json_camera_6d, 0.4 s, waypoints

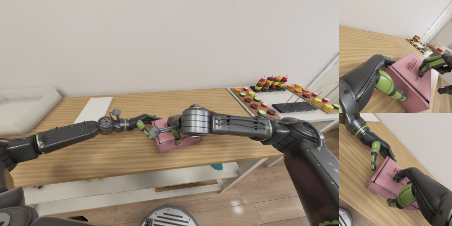R 19 97 483, 0 72 69, -28 -67 69, 60, tips 15 10 124, 24 84 126, 6 85 125, -10 41 65, -21 39 60. L -64 75 563, 86 50 9, -30 65 -70, 96, tips 15 12 123, 21 -106 124, 4 -106 126, -13 -107 122, -28 -104 103. Base. Head 8 43. Camera 499, 0 -73 -68
{"right": {"position": [0.019, 0.097, 0.483], "rotation": [-0.959, 0.193, -0.206, -0.282, -0.666, 0.691], "gripper": 0.060, "thumb": [0.015, 0.010, 0.124], "index": [0.024, 0.084, 0.126], "middle": [0.006, 0.085, 0.125], "ring": [-0.010, 0.041, 0.065], "little": [-0.021, 0.039, 0.060]}, "left": {"position": [-0.064, 0.075, 0.563], "rotation": [0.403, -0.574, -0.713, -0.304, 0.650, -0.696], "gripper": 0.096, "thumb": [0.015, 0.012, 0.123], "index": [0.021, -0.106, 0.124], "middle": [0.004, -0.106, 0.126], "ring": [-0.013, -0.107, 0.122], "little": [-0.028, -0.104, 0.103]}, "base": [0.000, 0.000, 0.000], "head": [0.138, 0.750]}

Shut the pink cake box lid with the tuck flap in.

{"right": {"position": [0.020, 0.100, 0.486], "rotation": [-0.960, 0.191, -0.207, -0.281, -0.630, 0.724], "gripper": 0.060, "thumb": [0.015, 0.011, 0.124], "index": [0.024, 0.084, 0.126], "middle": [0.007, 0.085, 0.126], "ring": [-0.010, 0.040, 0.066], "little": [-0.021, 0.039, 0.060]}, "left": {"position": [-0.064, 0.075, 0.563], "rotation": [0.403, -0.574, -0.713, -0.305, 0.650, -0.696], "gripper": 0.096, "thumb": [0.015, 0.012, 0.124], "index": [0.021, -0.105, 0.124], "middle": [0.004, -0.106, 0.125], "ring": [-0.013, -0.107, 0.122], "little": [-0.028, -0.105, 0.102]}, "base": [0.000, 0.000, 0.000], "head": [0.137, 0.750]}
